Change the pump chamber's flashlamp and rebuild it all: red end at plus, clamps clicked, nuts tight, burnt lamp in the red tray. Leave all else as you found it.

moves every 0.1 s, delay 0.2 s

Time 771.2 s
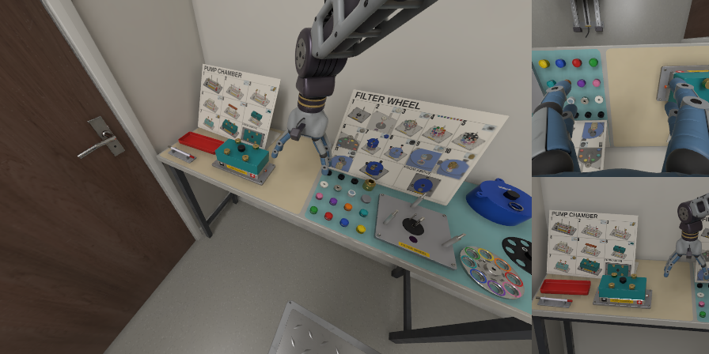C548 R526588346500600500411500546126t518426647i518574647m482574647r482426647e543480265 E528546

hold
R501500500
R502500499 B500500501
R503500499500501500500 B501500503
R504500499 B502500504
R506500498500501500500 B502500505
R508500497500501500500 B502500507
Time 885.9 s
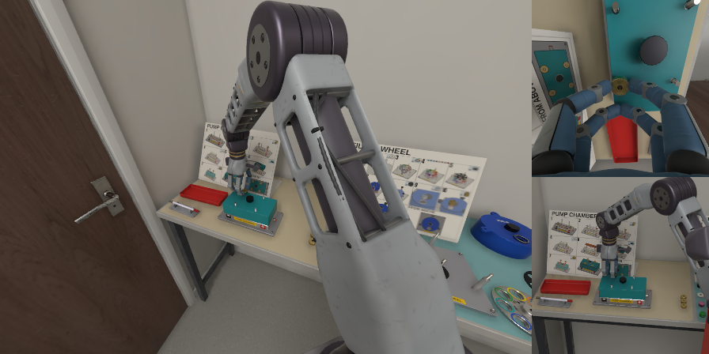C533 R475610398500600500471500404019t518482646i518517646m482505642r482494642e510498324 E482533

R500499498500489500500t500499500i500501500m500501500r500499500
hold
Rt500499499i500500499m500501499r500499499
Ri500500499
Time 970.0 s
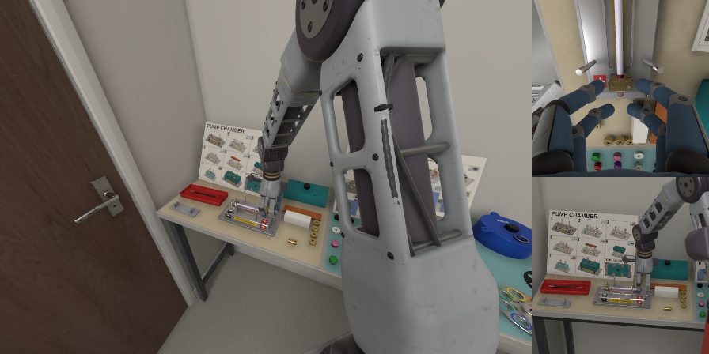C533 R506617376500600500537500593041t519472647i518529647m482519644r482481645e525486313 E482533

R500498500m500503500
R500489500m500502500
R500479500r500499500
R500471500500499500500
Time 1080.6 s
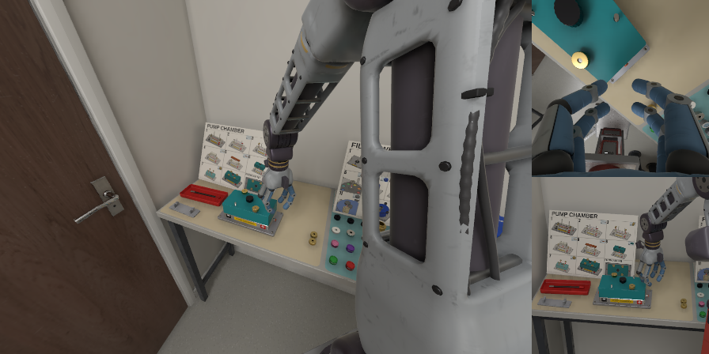C533 R512603366500600500586500552032t519476646i518523647m482524647r482477647e530478297 E482533

R530500497500445500500
R529500497500445500500
R529500498500445499500
R530500498500445499500
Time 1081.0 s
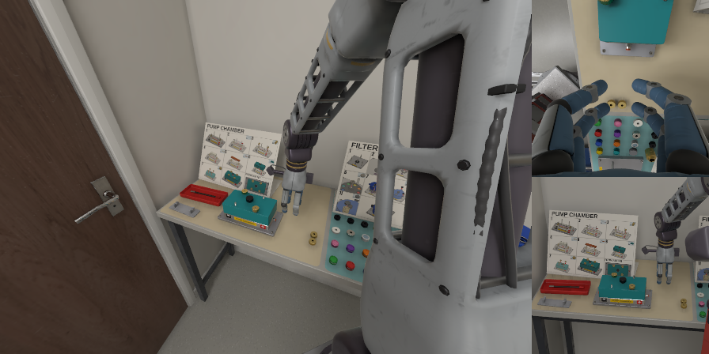C533 R525603365499600500521500598032t519476646i518523647m482524647r482477647e535477295 E482533

R529501497500446499500
R528502497500448499500
R525509498500453500500
R521517498500461500500
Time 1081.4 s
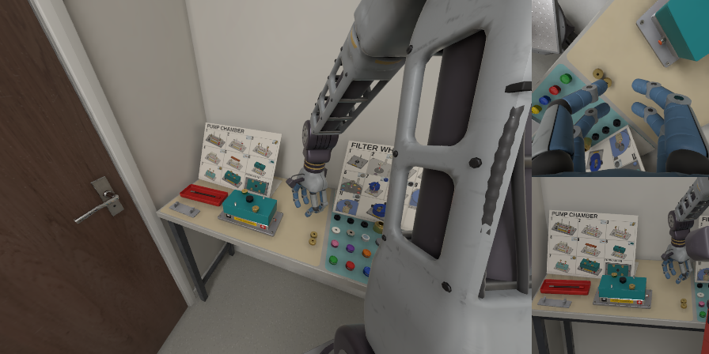C533 R537603364500600500443500582032t519476646i518523647m482524647r482477647e539477294 E482533

R515525499500472499500
R509529499500482499500
R505529500500490500500
R502525500500496500500
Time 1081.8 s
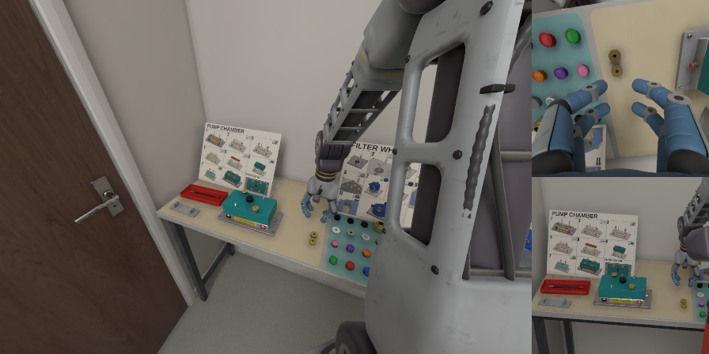C533 R546611363500600500410500543032t519476646i518523647m482524647r482477647e542478298 E482533

R500520500
R500515499
R500508500
R500503500500499500500
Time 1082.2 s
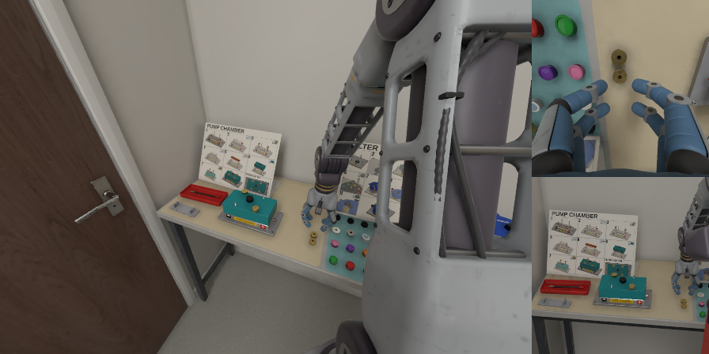C533 R546621363500600500407500538032t519476646i518523647m482524647r482477647e543482307 E482533

hold
hold
R500501500
R500507501
R500513501
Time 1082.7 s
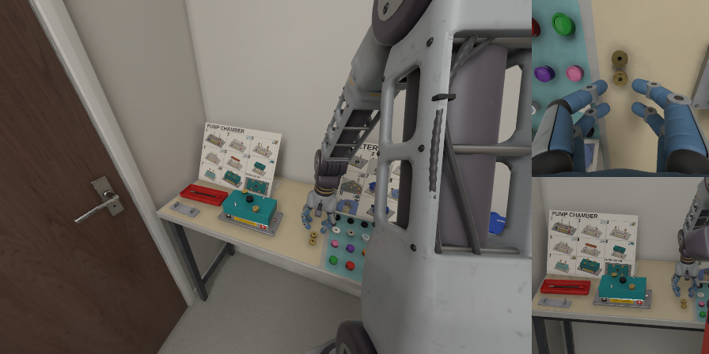C533 R546623363500600500407500537032t519476646i518523647m482524647r482477647e543483309 E482533

R500515501
R500514500t500501500i500498500m500498500r500502500
R500511500t500505500i500494500m500495500r500505500
R500508500t500508500m500495500
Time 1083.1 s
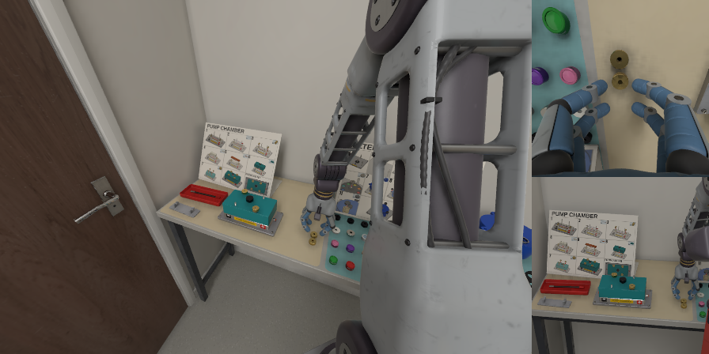C533 R547627364500600500407500537032t519476646i518523647m482524647r482477647e544485312 E482533

Rt500504500i500494500m500495500r500505500
Rt500499500i500499500m500495500r500505500
Rt500504499i500493498m500495499r500505499
R500501500t500511496i500484494m500487495r500513495
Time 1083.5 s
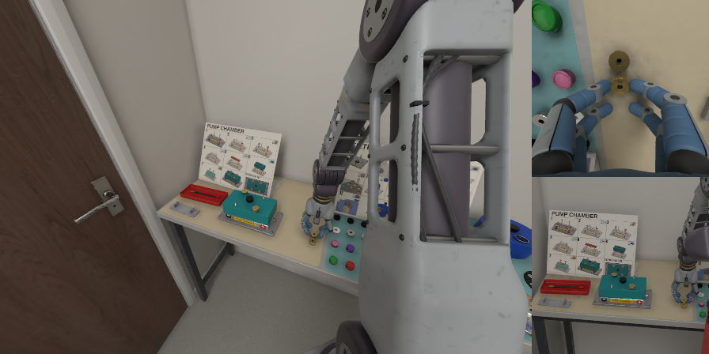C533 R547631363500600500407500537023t519481647i518519647m482519647r482481647e544487315 E482533

Rt500518493i500476489m500480490r500520490
Rt500518493i500475489m500482491r500518491
R500499500t500518493i500474489m500487494r500513494
R500491500r500512495
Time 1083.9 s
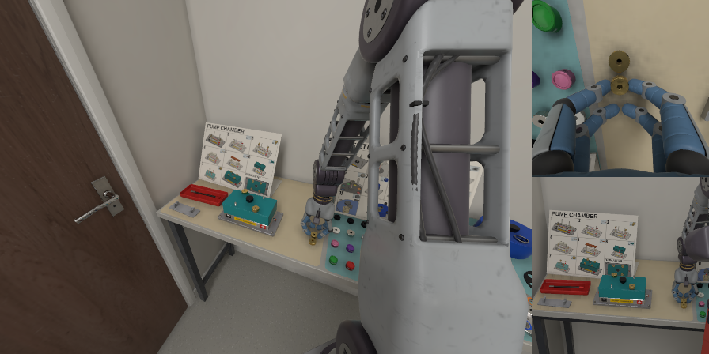C533 R547631363500600500407500537020t519482646i518518647m482509644r482491644e544487316 E482533

R500482500
R500471500i500474488
R499463500
R495457503500498500500
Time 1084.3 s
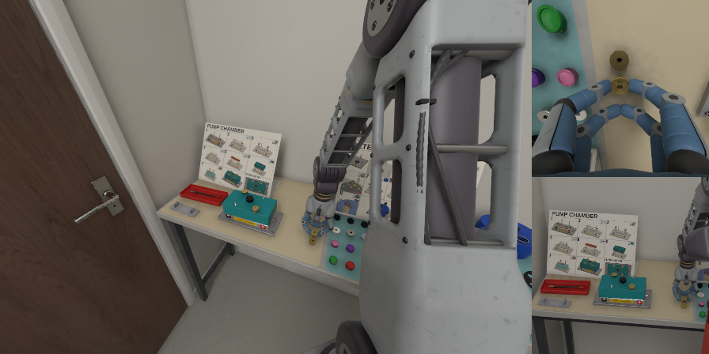C533 R547629363500600500407500537019t519482646i518517647m482506642r482494642e544485312 E482533

R490456506500495500500
R481462512500490500500
R472472518500486500500
R462485524499480500500
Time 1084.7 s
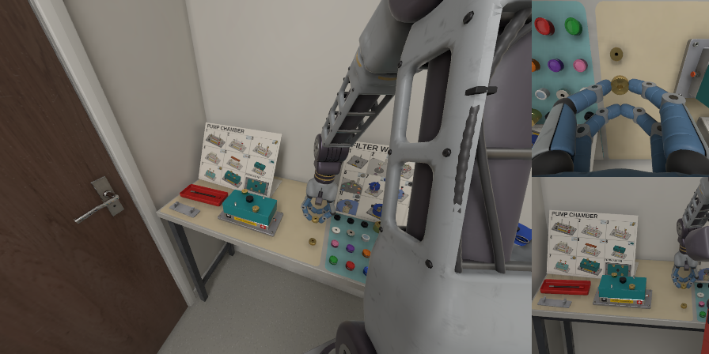C533 R544610365500600500406500534019t519482646i518517647m482506642r482494642e542478299 E482533

R455493528500476500500
R450498532500474500500
R449499532500473500500
R449501532500473500500
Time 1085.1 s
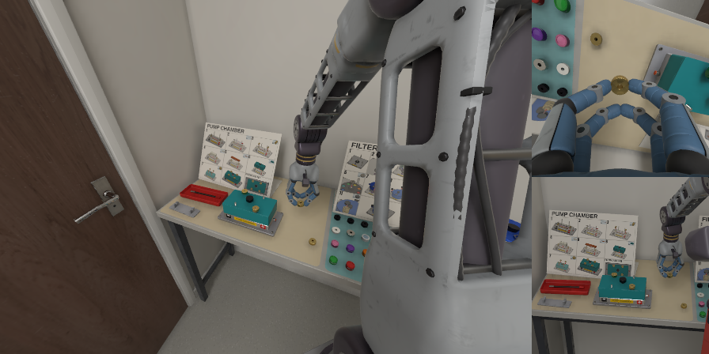C533 R531602373500600500401500511019t519482646i518517647m482506642r482494642e536479301 E482533

R451500531500474501500
R457500527500477501500
R465501522500482500500
R476504516501487500500
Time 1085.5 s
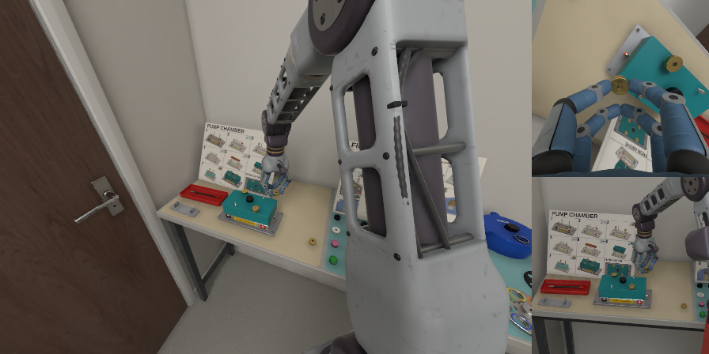C533 R507601388500600500406500466019t519482646i518517647m482506642r482494642e527486312 E482533

R485507510501492501500
R493508504500496501500
R497509502
hold
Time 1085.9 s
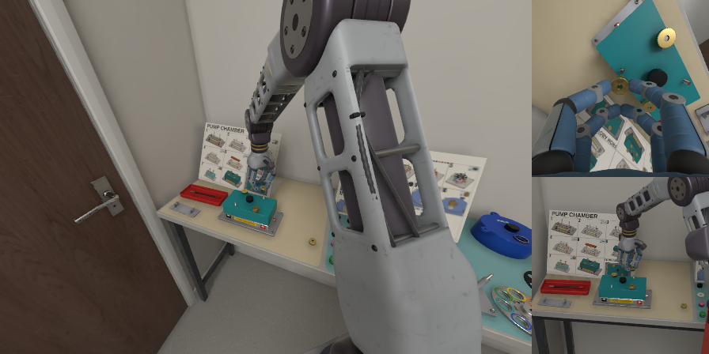C533 R495603396500600500415500447019t519482646i518517647m482506642r482494642e521491319 E482533

hold
R501500500
hold
hold
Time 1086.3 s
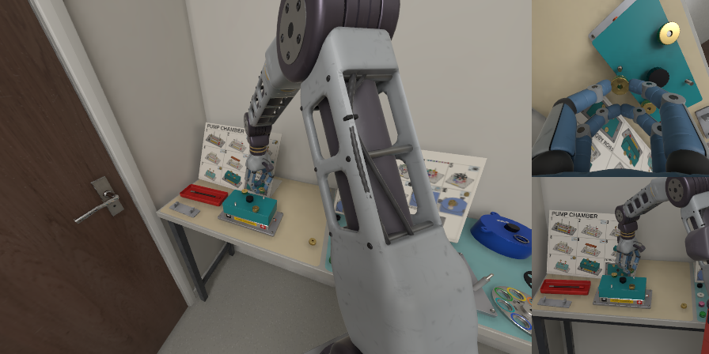C533 R494605396500600500416500446019t519482646i518517647m482506642r482494642e520492320 E482533

hold
R502502495
R504504491
R505503492
R503502495
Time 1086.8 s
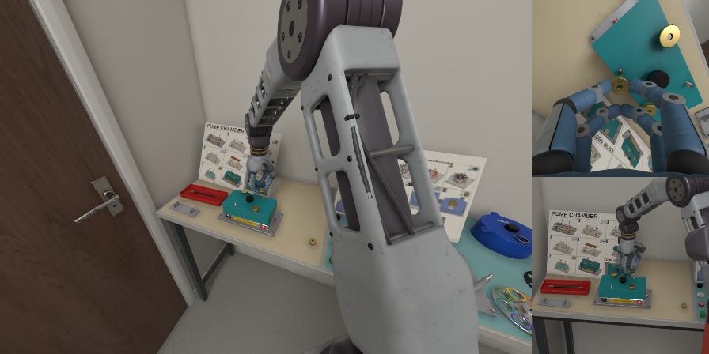C533 R495606395500600500416500446019t519482646i518517647m482506642r482494642e520492320 E482533

R502504497
R501507499
R500507500
R499506500
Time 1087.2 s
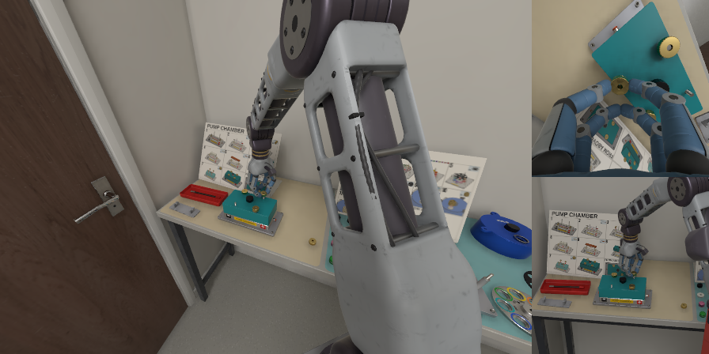C533 R496608393500600500416500446019t519482646i518517647m482506642r482494642e521491319 E482533

R500504500
hold
hold
R504500501500524500500
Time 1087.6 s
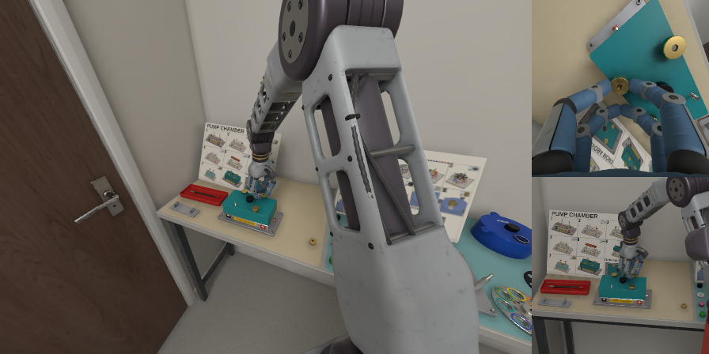C533 R496610393500600500416500446019t519482646i518517647m482506642r482494642e521492320 E482533

R508500502500549500500
R509500501500558500500
R509500499500558500500
R509500497500559500500
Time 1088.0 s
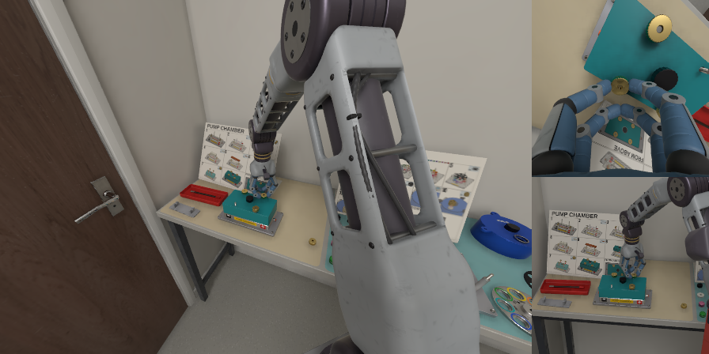C533 R498610393500600500401500490019t518482646i518517647m482506642r482494642e521492320 E482533

R508500495500559500500
R507500494500559500500
R505500492500559500500
R503500491500559500500
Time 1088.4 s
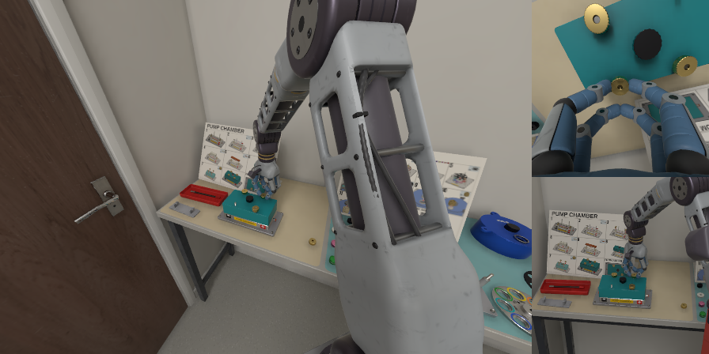C533 R502610392500600500429500570019t518482646i518517647m482506642r482494642e523491319 E482533

R501500491500558500500
R499500491500558500500
R497500491500559501500
R495500492501559501500
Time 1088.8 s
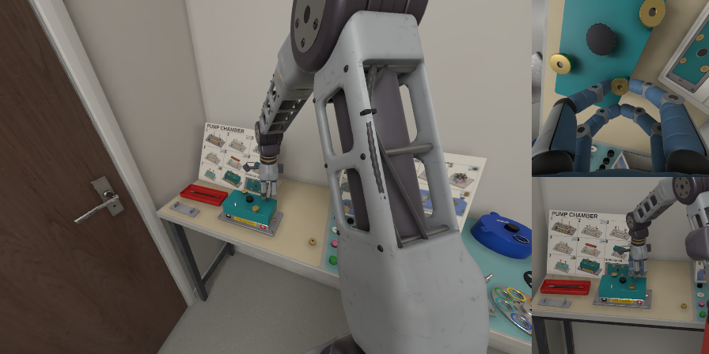C533 R503610389500600500509500600019t518483646i518517647m482506642r482494642e524489317 E482533

R494500493500559500500
R492499495500559500500
R492500497500555500500t500513495i500480492m500491496r500509496
R494500499500536500500t500505499i500493498m500497499r500503499
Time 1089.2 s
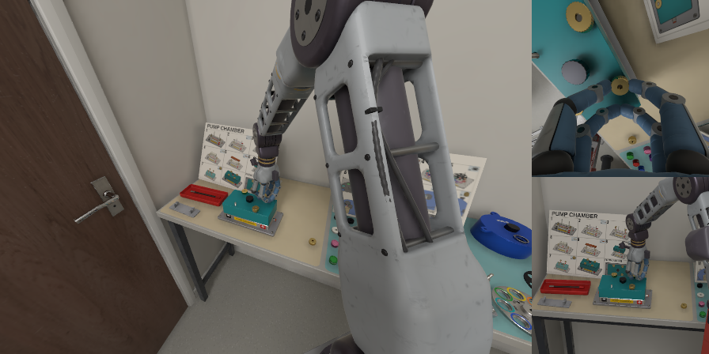C533 R502610385500600500576500565019t518483646i518517647m482506642r482494642e524488315 E482533

R497500500500516500500t500499500i500501500m500501500r500499500
R499500500
hold
Rt500499500i500500499m500501500r500499500
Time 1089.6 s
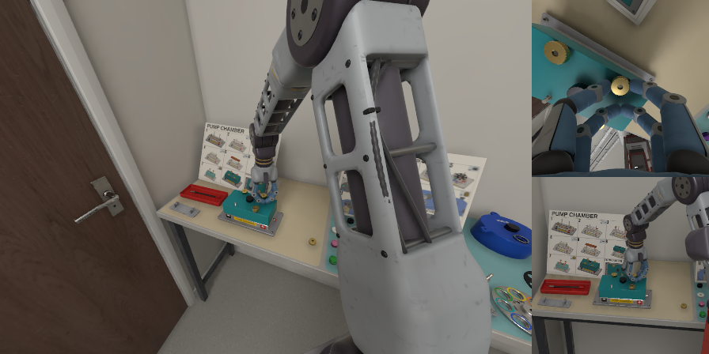C533 R500610384500600500599500515022t518481647i518519647m482507643r482493643e523488314 E482533

Rt500497500i500502500m500503500r500497500
Rt500495500i500504500m500509502r500491502
R502500501500489500500i500504500m500511503r500488503
R505500502500466500500t500499500i500502500m500511503r500489503
R507500504500449500500r500493502
R507500505500443500500m500505501r500496501
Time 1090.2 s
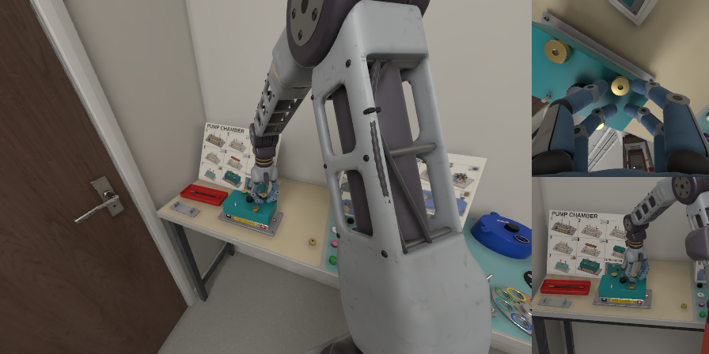C533 R500610385500600500598500521031t518476647i518523647m482515645r482485645e523488314 E482533

R506500506500442500500
R505500508500441500500r500498500
R503500509500441500500
R500500508500442499500
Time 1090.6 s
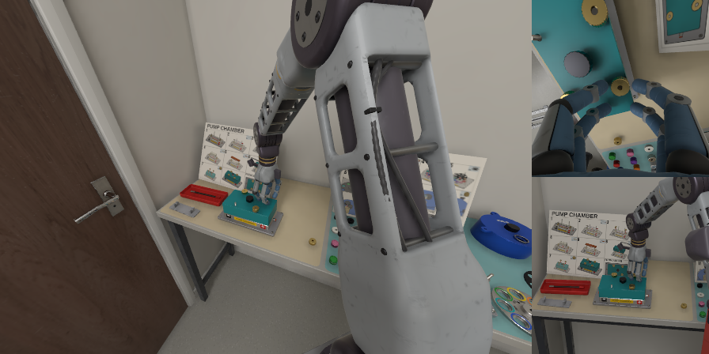C533 R503610387500600500552500585031t518477647i518524647m482522646r482478646e524488315 E482533

R498500508500442499500
R497500508500441500500
R496500508500441500500
R493500506500442500500
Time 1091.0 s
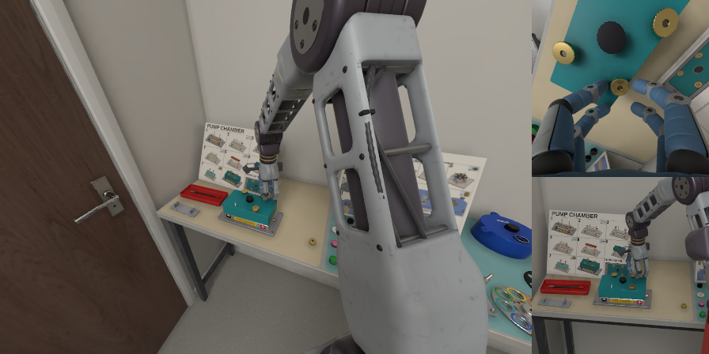C533 R503610390500600500468500595031t518477647i518524647m482522646r482477646e524490318 E482533

R492500504500442500500t500503500i500496500m500497500r500503500
R492500503500442500500t500505500i500494500m500495500r500505500
R491500501500442499500t500505500
R491500499500441499500t500505500i500495500m500496500r500505500
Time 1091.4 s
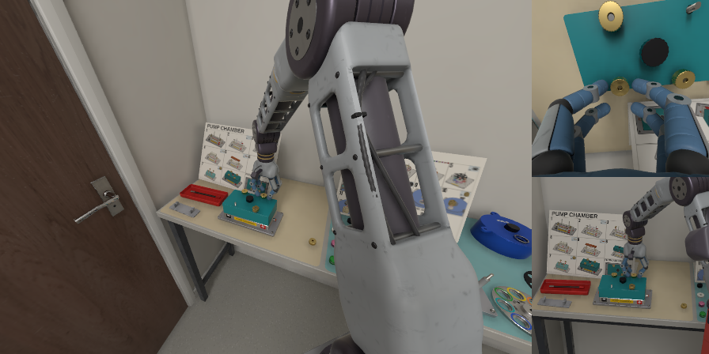C533 R500610393500600500406500535030t518477647i518523647m482522646r482478646e523491320 E482533

R493500498500453500500t500505498i500492497m500494498r500506498
R497500499500477500500t500511495i500483493m500485494r500514494
R501500500500506500500t500516492i500475488m500479490r500521490
R505500502500534500500t500516493
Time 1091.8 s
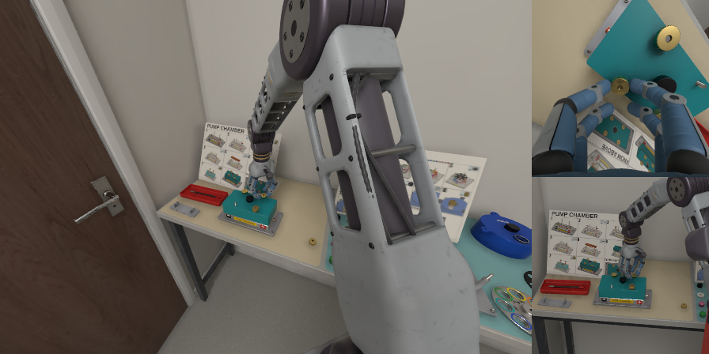C533 R497610393500600500410500456022t518481647i518519647m482516646r482484646e521492320 E482533

R508499501500551500500t500518493i500475489m500488495r500512495
R509499500500557500500m500489495
R509499498500557501500
R508499496500557501500
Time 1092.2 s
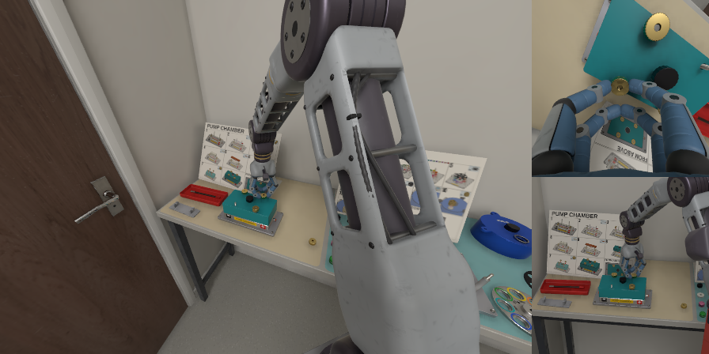C533 R499610393500600500400500494019t518482646i518517646m482506641r482494641e522492320 E482533

R507499495500558500500t501515494i500477490m500491496r500509496
R505500494500558500500t501514495i500478491m500493497r500507497
R504500492500558500500t500513495i500480492m500494498r500506498
R502499492500557500500t500512495i500482493m500495498r500504498
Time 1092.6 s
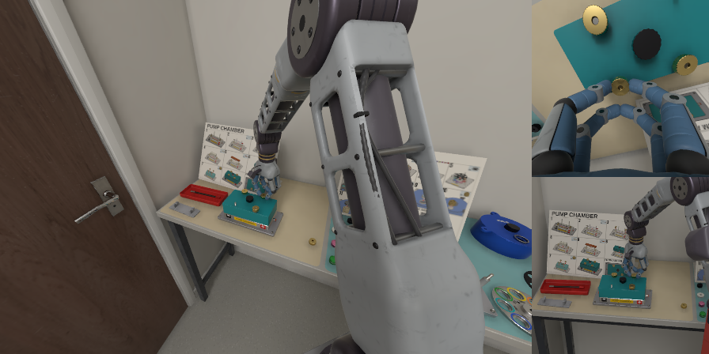C533 R502610392500600500430500572019t518483646i518518646m482506642r482494642e523491319 E482533

R500500491500557500500t500511496i500483494m500497499r500503499
R499500491500558501500t500510496i500484494m500498499r500502499
R497500492500558501500i500485495r500501500
R495500493500557500500t500509497i500486495m500499500
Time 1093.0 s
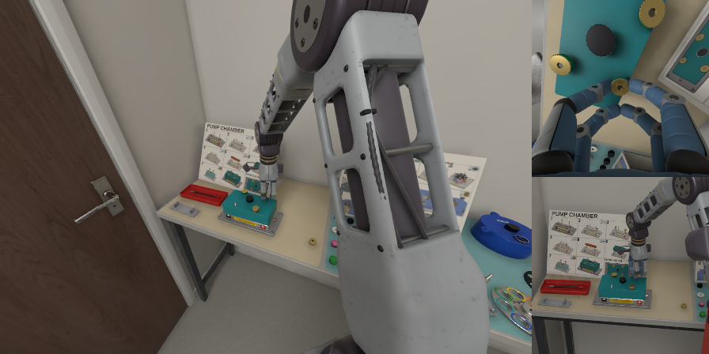C533 R503610388500600500509500600020t518483646i518518647m482506643r482494643e524489317 E482533

R494499494500557500500r500501500
R493500496500558500500
R493500497500548500500t500505499i500492498m500499500r500501500
R496500499500527500500t500501500i500499500r500501500
